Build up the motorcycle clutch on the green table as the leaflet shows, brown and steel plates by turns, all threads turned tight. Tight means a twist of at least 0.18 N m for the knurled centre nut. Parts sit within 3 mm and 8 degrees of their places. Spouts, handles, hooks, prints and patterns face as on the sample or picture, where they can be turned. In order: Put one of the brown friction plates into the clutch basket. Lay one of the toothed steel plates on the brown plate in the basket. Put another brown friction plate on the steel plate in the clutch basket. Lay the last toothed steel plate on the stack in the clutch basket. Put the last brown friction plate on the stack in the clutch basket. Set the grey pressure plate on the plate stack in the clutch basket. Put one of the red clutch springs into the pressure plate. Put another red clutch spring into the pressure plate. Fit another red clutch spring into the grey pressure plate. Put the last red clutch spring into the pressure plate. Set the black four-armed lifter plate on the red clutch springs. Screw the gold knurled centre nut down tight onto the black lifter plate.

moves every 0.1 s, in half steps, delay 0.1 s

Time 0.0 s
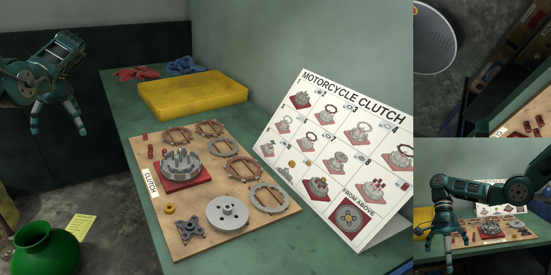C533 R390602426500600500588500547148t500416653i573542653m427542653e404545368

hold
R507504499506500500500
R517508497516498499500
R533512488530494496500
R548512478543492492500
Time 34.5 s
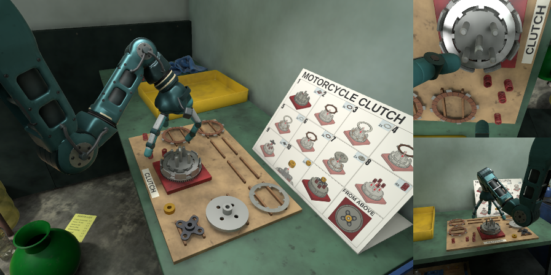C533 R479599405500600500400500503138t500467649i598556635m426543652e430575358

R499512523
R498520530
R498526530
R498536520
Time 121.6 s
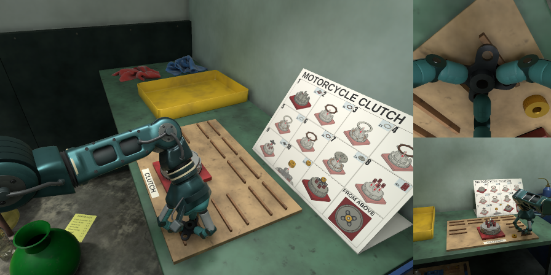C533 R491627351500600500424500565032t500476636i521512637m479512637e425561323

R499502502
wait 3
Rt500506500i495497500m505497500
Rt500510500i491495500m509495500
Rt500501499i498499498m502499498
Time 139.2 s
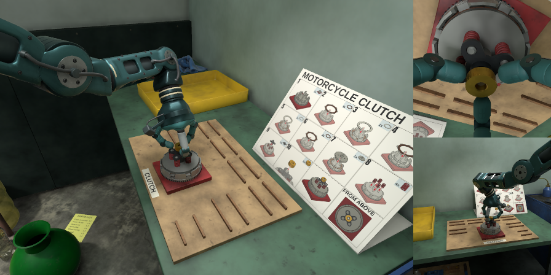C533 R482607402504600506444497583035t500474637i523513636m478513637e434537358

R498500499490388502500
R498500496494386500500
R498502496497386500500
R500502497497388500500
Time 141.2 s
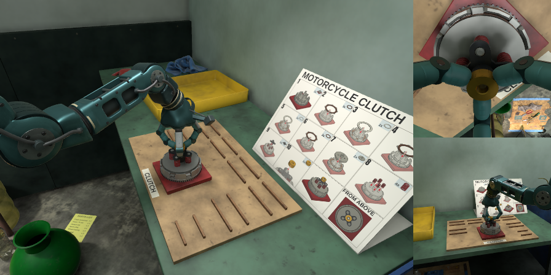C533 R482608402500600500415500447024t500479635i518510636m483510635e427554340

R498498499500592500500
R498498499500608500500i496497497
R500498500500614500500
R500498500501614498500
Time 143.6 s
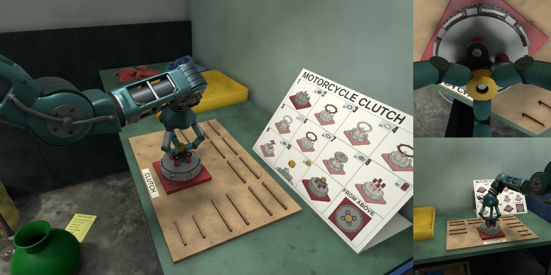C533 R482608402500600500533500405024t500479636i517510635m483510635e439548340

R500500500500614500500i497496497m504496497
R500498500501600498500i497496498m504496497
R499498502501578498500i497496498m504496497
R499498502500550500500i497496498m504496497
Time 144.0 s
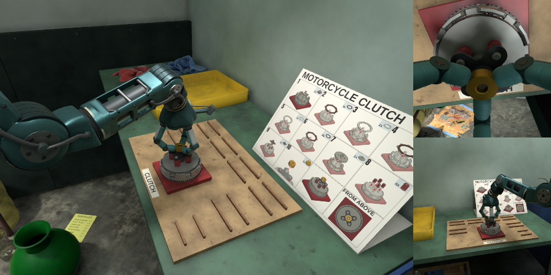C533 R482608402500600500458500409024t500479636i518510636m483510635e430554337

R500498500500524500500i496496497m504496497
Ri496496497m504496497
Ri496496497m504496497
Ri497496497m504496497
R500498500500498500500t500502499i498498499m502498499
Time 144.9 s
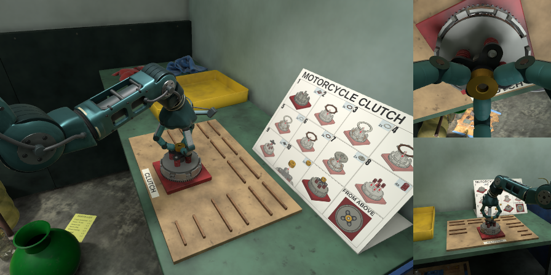C533 R482608402500600500456500410027t500478636i519511636m481511636e429555337

R500500500500464500500t500497499i502501499m497501499
R498500499499436502500t500497500i503502500
R500502497499410502500i502501500m498501500
R501500498500392500500
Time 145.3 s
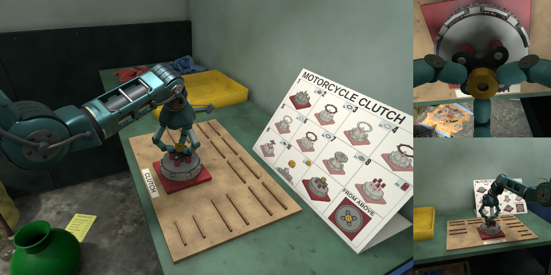C533 R481608401500600499508499400034t500474636i522513636m479512635e434552338

R502500501501388498500i501500501m499501501
R502498501503388497500
R502498501504386495500m499501501
R502498501505386491500
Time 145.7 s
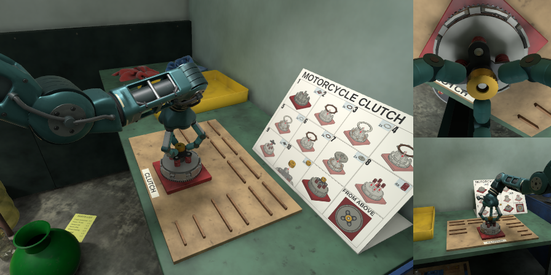C533 R482608402502600502573500431035t500474636i523513636m478513636e445541345

R500498500506388487500
R500498500506388481500
R499498502504388480500
R499498502500388479500
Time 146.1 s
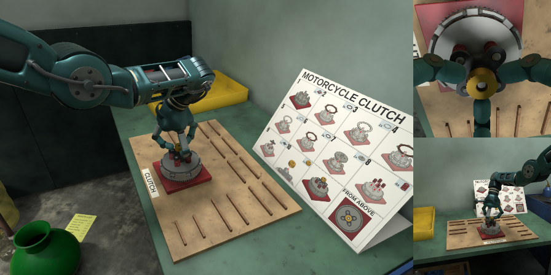C533 R482608402510599511599490507035t500474636i523513636m478513636e448532352

R499498502497388479500
R499498502492390479500
R499498502487390481500
R499500502485388484500
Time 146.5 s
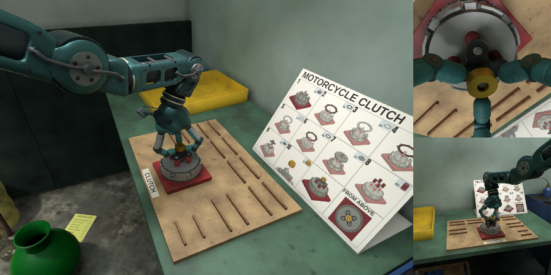C533 R482607402513598516561480577035t500474636i523513636m478513636e444530358

R499500502481388488500
R500500500478390491500
R500500500478388494500
R500502500480388498500
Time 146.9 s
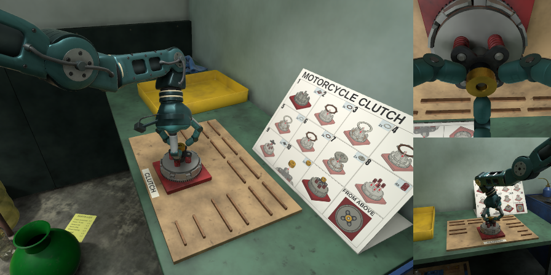C533 R482607402508599511483491598035t500474636i523513636m478513636e438532360

R498502499480388501500
R498502499483388501500
R498502499487388502500
R498502499492386503500
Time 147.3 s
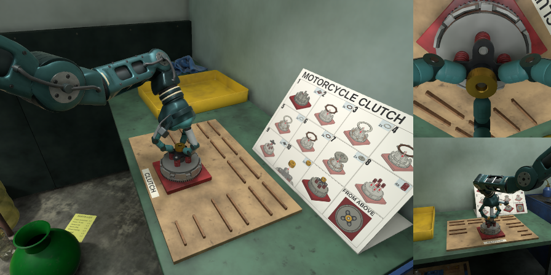C533 R482608402501600502416500555035t500474636i523513636m478513636e431542355

R500500497496386502500
R500500497498388499500
R500500497500388500500
R501500498500400500500
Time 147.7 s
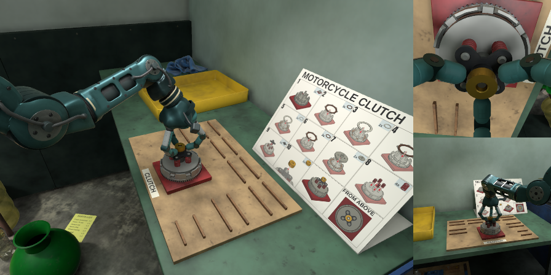C533 R481608402499600500403499474035t500474636i523513636m478513636e427552343

R503500500501422498500
R502500501501448498500
hold
hold
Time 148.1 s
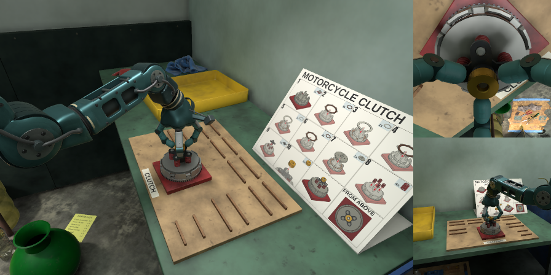C533 R482608402500600500421500438035t500474636i523513636m478513636e427555339

R500500497500500500500
hold
hold
Rt500506500i495497500m505497500
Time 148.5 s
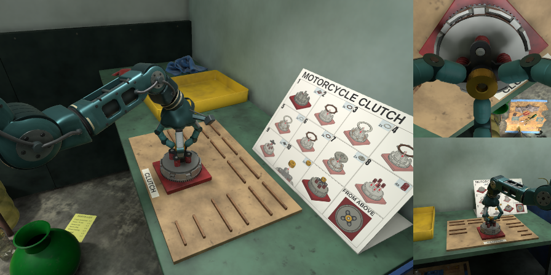C533 R482608402500600500421501438035t500474636i523513636m478513636e427555339

Rt500511500i490494500m510494500
Rt500511500i490494500m510494500
Rt500499499i499499498m501499498
Rt500500497i497498495m503498495
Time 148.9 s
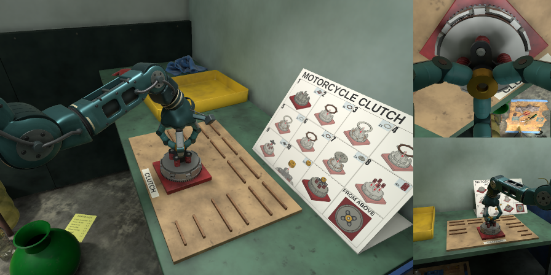C533 R482607402500600500421501438024t500480638i518510638m482510638e427555339

Rt500502496i494497494m505497494
R500500500500512500500i495497496
R500498500500534500500
R500498500499564502500
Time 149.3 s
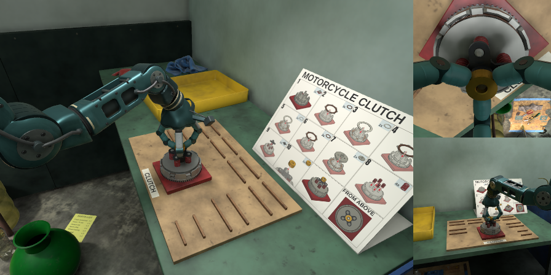C533 R482608402500600500415500448024t500479635i518510636m483510635e427554340

R499500502499592502500
R499500502500608500500
R500498500501614498500
R500498500503614497500
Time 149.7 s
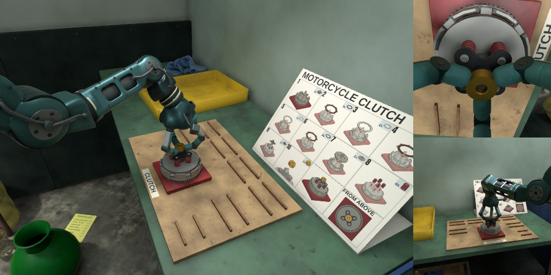C533 R482608402500600501402499519024t500479635i518510635m483510635e429548349

R499498502505614497500
R500498500511614496500m504497498
R500496500515614498500
R500496500518614497500
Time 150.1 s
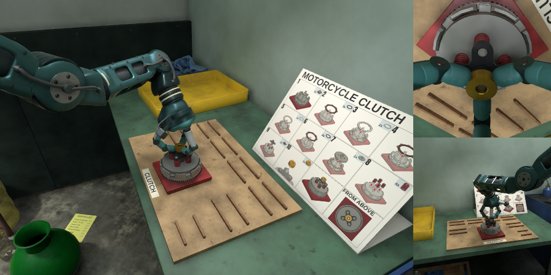C533 R482608402504600507448497585024t500479635i517510635m482510636e435537359

R500496500520614499500m505497497
R500496500521612503500i496497498m505497496
R500496500523612507500i496497498m505496496
R500496500520612510500m505496495
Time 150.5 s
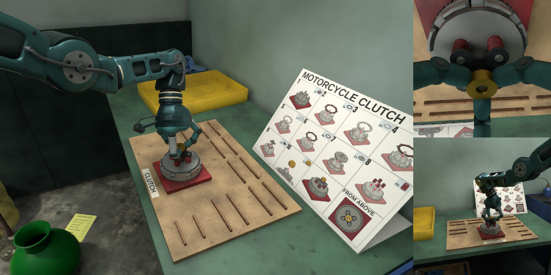C533 R482608402512598515528482594024t500480634i518510636m482510637e441531359

R500496500517612515500i496497497m505496495
R500496500514612518500
R500498500511612521500
R500498500506610521500
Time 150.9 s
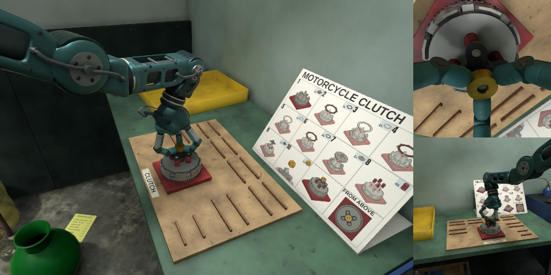C533 R482608402513598514589483541024t500480634i518510636m482510636e447531355

R500498500501612523500
R500498500500614521500t500502500i495496496m504497497
R500500500497614519500
R498500499494612516500
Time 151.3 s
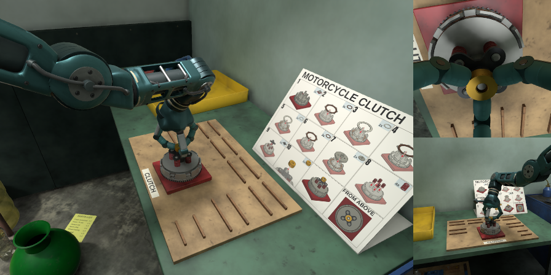C533 R482608402505600505592497461024t500479635i518510636m482510635e448536348

R498500499495614512500m504497497
R498500499496614507500i496497496m504497497
R498500499499614504500i496497497m504497498
R498500499499614502500i496497497m504496497
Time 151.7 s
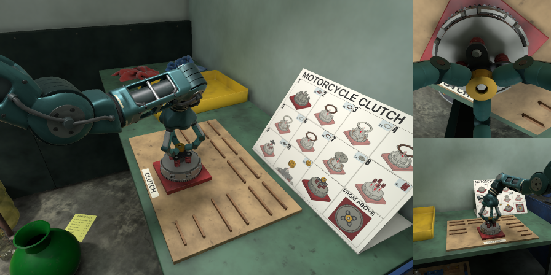C533 R482608402500600500533500405024t500479636i517510635m482510635e439548340

R498500499500614500500i496497497m504496497
R497500500501600498500i496497497m504496497
R499498502501578498500t500503498i496497497m504496497
R499498502500550500500i496497497
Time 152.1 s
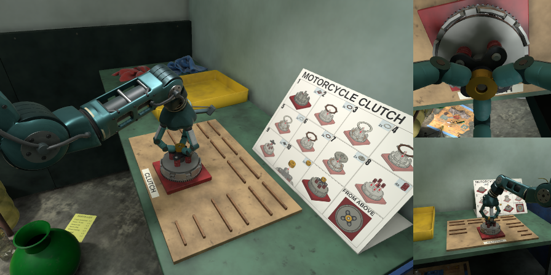C533 R482608402500600500463500407024t500479636i518510635m482510635e430554337

R499498502500524500500i496496497m504496497
Ri496496497m504496497
Ri496496497m504496497
Ri496496498m504496498
Ri496496498m504496498
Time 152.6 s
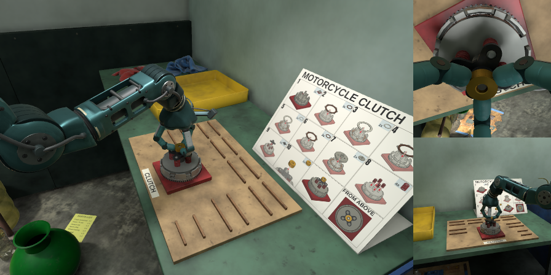C533 R482608402500600500453500412024t500480635i518510636m483510635e429555337

Ri496496497m504496498
Ri496496497m504496497
R497498500i496496497m503496497
Ri496496497m503496497
Ri496496497m503496497
Ri496496497m503496498
Rt500502499i497497498m502497499
R499498502500498500500t500501499i499499499m501499499
R499498502500496500500t500499500i501500500m499500500
R497498500500494500500m499501500
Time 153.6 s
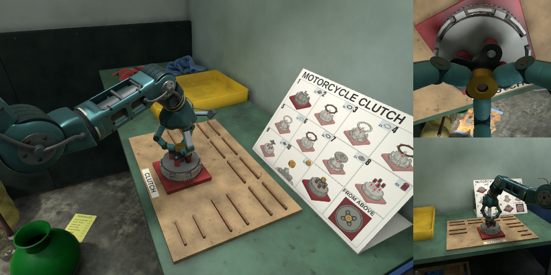C533 R482608402500600500454500411025t500479636i519511636m482510636e429555337

R498498499500490500500t500498500i501501500m498501500
R500500500500474500500t500497500i502501500m498501500
R500500500500452500500t500497500i502501500m497502500
R501500498500422500500
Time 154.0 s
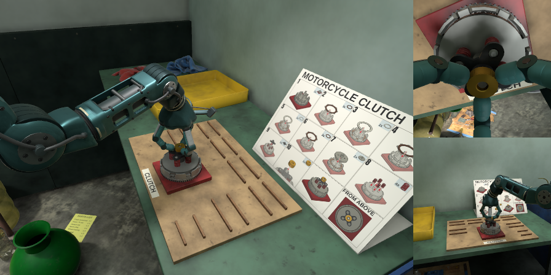C533 R481608402500600500467500405030t500476636i521512636m480511636e431554337

R501502498500400500500
R503500500500390500500t500499500
R502500501501386498500i501501500
R502498501504386495500t500499501m499501501
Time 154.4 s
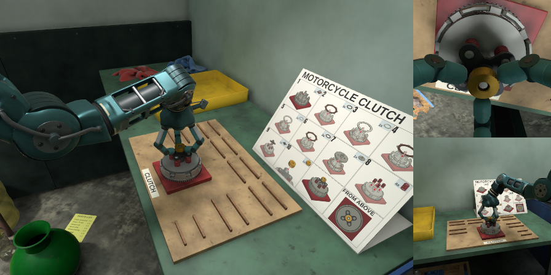C533 R481608402501600500539499408033t500475636i522513636m478512636e441546342

R500498500505388491500
R500498500505388488500
R499498502505386486500
R500496503505388483500
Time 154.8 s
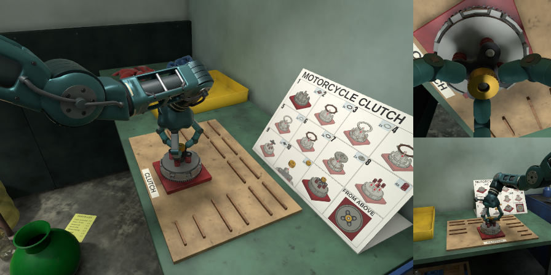C533 R482608402506600506594496467035t500474637i523513636m478513637e448535350

R500498500503388479500
R500498500500388479500
R499498502494388479500
R499498502490390481500
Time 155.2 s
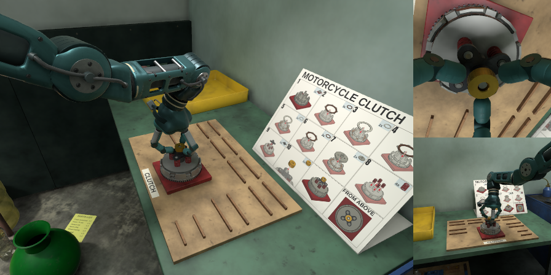C533 R482607402512598515587482546036t500474637i523513636m477513637e446531355

R499500502486390482500
R499500502483390485500
R499500502481390488500
R500500500478388491500
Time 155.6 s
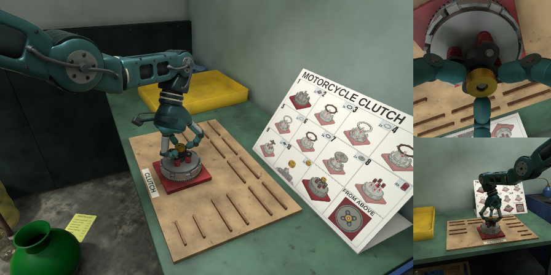C533 R482607402511598515524483596036t500474637i523513636m477513637e440532360

R500502500477388496500
R498502499479388500500
R500502500482388503500
R498502499486388504500
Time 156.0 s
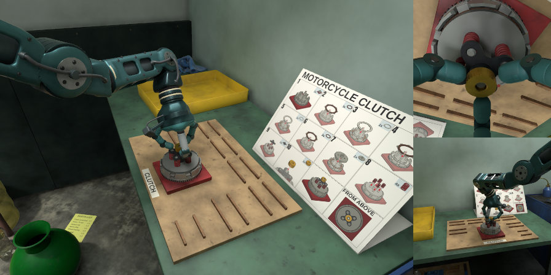C533 R482608402504600506445497583036t500474637i523513636m477513637e434538358

R498500499489388504500
R498500499493388502500
R498500499497386500500
R500500497500386500500
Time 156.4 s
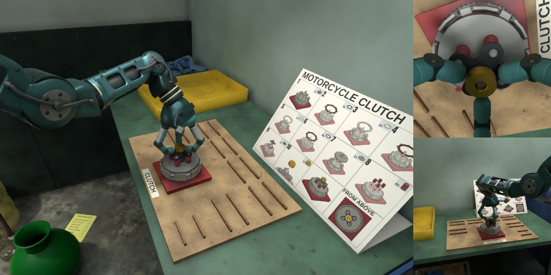C533 R481608402499600500401499516036t500474637i523513636m477513637e428549348

R500500497501390498500
R501500498501410498500
R501500498501436498500
R503500500500464500500
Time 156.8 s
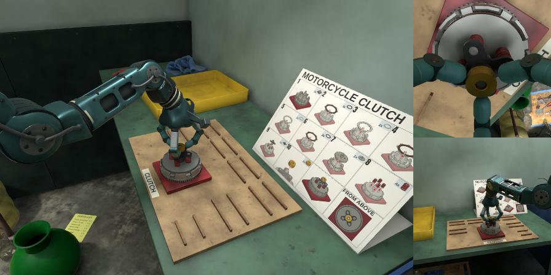C533 R481608402500600500415500447036t500474637i523513636m477513637e427554340

hold
hold
hold
hold
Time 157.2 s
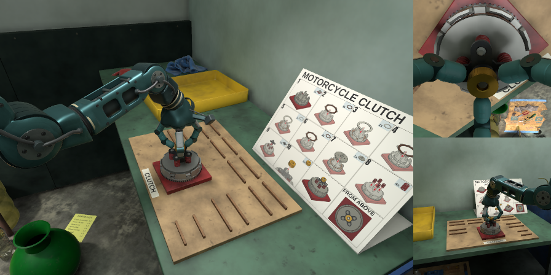C533 R481608402500600500421500438036t500474637i523513636m477513637e427555339

hold
R498502499
R500502497
hold
hold
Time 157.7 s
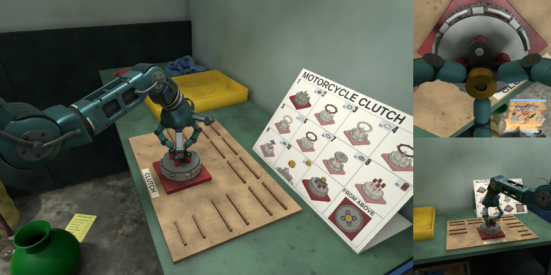C533 R481608401500600500421500438036t500474637i523513636m477513637e427555339

hold
Rt500506500i495497500m505497500
Rt500512500i490494500m510494500
Rt500511500i490494500m510494500
Rt500500498i498499497m503498497
Rt500505493i492495491m510494490
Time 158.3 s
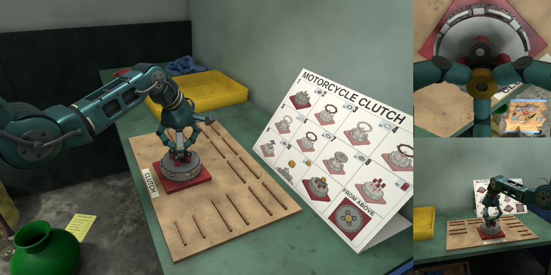C533 R482608402500600500421500438024t500480639i517510638m482510639e427555339

Rt500511489i485492485m516491484
R500500500500512500500t500513491m516491486
R500498503500534500500t500512492i486492489m515491488
R500498503500562500500t500511493i486492490
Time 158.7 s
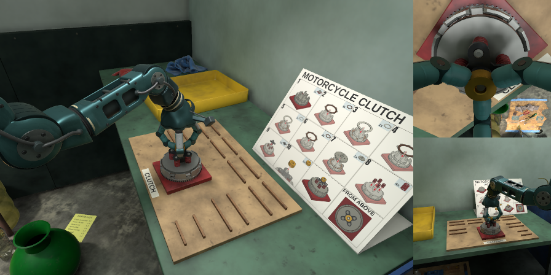C533 R481609401500600500417499444022t500480635i516509634m483510635e427554340

R500498503500590500500
R500498503501604498500
R502498501501610498500
R502498501503610497500
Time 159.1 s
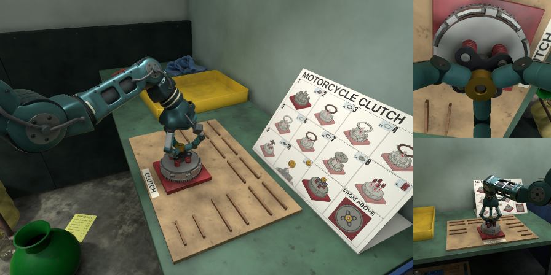C533 R481609402500600500400500506022t500480635i516509634m483510635e428548349

R502498501505610497500
R502496501510610498500
R500496500514612496500
R501496498515610498500
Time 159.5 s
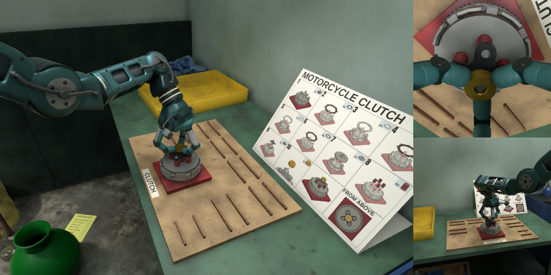C533 R481609402503600505435498576022t500480635i516509634m483510635e434537359

R501496498520610499500
R501494498521610500500
R501494498522610506500i487492490m516490486
R501494498520608510500
